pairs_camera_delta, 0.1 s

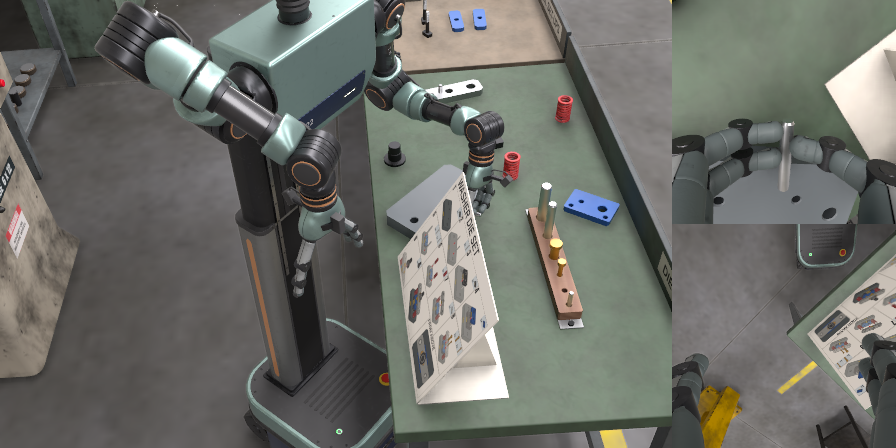R -16 67 1363, 7 71 70, 64 -57 51, 126, tips 0 -75 146, 12 74 147, -12 74 147. L 347 -27 1954, 1 83 55, -60 45 -66, 5, tips 0 13 129, 12 -9 131, -12 -9 131. Base. Camera 2358, -7 -71 -70

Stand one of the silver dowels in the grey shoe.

R: position x=+1 y=-2 z=+1 rotation rx=-0.2 ry=+0.0 rz=+0.1 index index_x=+0 index_y=+0 index_z=+0 middle middle_x=+0 middle_y=+0 middle_z=+0 | L: position x=-6 y=-22 z=+0 rotation rx=-11.6 ry=+7.0 rz=+9.1 grip=-5 thumb thumb_x=+0 thumb_y=-3 thumb_z=-3 index index_x=+0 index_y=+4 index_z=-2 middle middle_x=+0 middle_y=+2 middle_z=-1 | base forward=+0 left=+0 turn_left=+0.0
